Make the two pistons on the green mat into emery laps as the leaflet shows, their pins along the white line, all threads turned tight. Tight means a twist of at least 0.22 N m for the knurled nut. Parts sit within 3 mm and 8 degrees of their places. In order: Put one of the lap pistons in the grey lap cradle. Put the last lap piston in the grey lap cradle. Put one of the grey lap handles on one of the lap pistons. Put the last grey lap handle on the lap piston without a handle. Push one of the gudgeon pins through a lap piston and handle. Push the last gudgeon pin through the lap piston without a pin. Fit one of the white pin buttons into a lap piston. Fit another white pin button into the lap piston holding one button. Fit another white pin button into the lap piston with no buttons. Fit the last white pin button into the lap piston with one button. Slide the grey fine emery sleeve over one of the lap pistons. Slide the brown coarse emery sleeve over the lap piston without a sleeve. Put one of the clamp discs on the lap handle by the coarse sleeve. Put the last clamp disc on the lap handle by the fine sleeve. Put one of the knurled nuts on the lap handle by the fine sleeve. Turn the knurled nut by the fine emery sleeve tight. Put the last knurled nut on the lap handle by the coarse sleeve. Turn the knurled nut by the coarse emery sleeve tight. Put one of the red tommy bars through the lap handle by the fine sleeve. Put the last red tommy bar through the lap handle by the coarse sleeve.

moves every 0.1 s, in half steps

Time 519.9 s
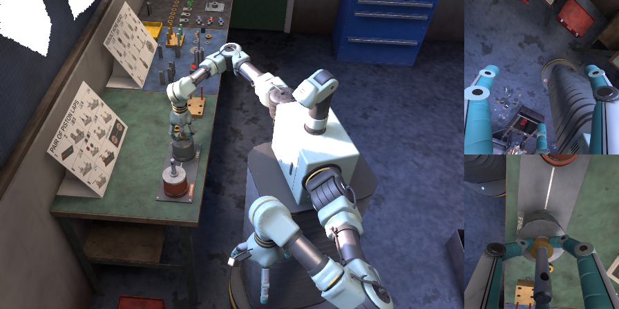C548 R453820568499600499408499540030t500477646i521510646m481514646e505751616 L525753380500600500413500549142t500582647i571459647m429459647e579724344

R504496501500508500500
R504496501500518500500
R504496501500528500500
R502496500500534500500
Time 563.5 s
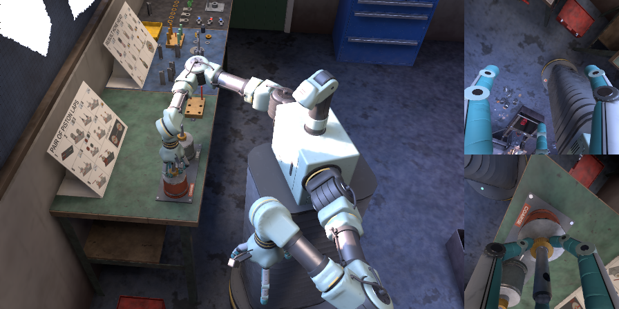C548 R449819519500600499400500504031t500477646i522510646m481513646e473746585 L526753379500600500413500549142t500582647i571459647m429459647e579724344

Ri467493482m521476483
R502496502500504500500
R502496502500514500500
R502496502500524500500
R500496502500532500500
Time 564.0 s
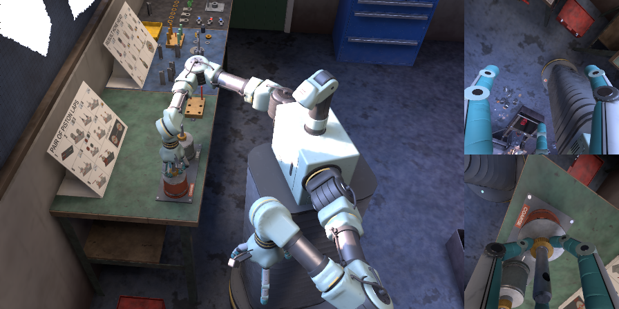C548 R449819519500600499401500511030t500477646i522510646m481513646e473746584 L526753379500600500413500549142t500582647i571459647m429459647e579724344

R500498502500536500500i467493482m521475484
R500498502500534500500
R502498502500530500500
Rt501522489i466494482m520474484
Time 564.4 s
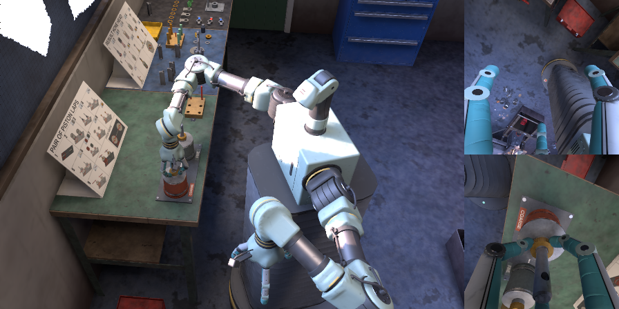C548 R449819519500600499404500527030t500477646i522509646m482513646e473745584 L526753379500600500413500549142t500582647i571459647m429459647e579724344

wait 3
Rt501518491i469495484m518476486
Rt501511497i477500491m511480492
Rt500487505i499509503m490496503
Rt500460506i529521506m467515506
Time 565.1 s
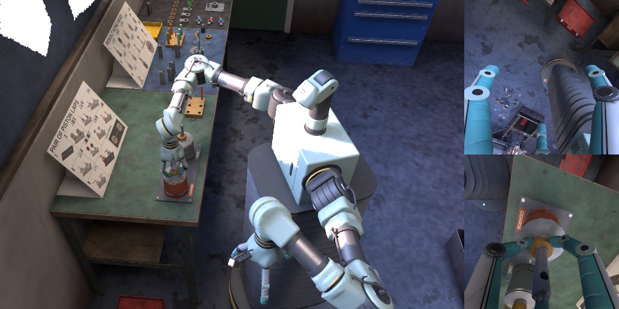C548 R449819519500600499404500529031t500476647i522510646m481512646e473744584 L526753379500600500413500549142t500582647i571459647m429459647e579724344

Rt500448501i547528502m453528501
Rt500459496i538519499m466525499
Rt500479494i525513494m476517494
R502496500t500492497
